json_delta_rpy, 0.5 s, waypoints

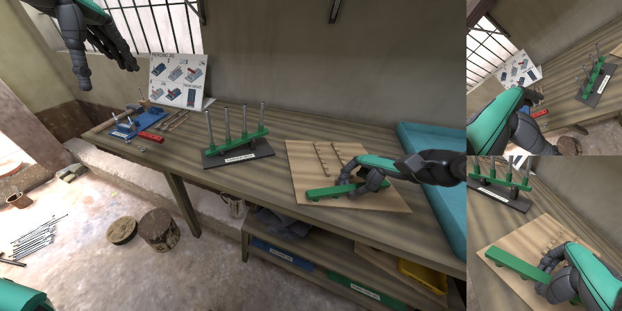R 490 -220 892, -6 20 -98, 94 34 1, 16, tips 15 31 124, 24 62 125, 6 62 125, -10 41 59, -21 40 53. L 439 311 1181, 0 0 -100, -100 0 0, 96, tips 15 12 123, 21 -106 124, 4 -106 125, -13 -107 122, -28 -104 102. Base. Camera 164 19 1259, 73 18 -66, 20 -98 -4

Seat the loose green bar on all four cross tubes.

{"right": {"position": {"x": 4.2, "y": 9.2, "z": 34.6}, "grip": 0.02, "thumb": {"thumb_x": 2.2, "thumb_y": 19.4, "thumb_z": -6.9}, "index": {"index_x": -2.0, "index_y": -10.1, "index_z": -3.8}, "middle": {"middle_x": -0.3, "middle_y": -9.5, "middle_z": -3.8}, "ring": {"ring_x": -1.0, "ring_y": 1.5, "ring_z": -2.9}, "little": {"little_x": 0.1, "little_y": 1.1, "little_z": -1.7}}, "left": {"position": {"x": 0.0, "y": 0.2, "z": -0.1}}}
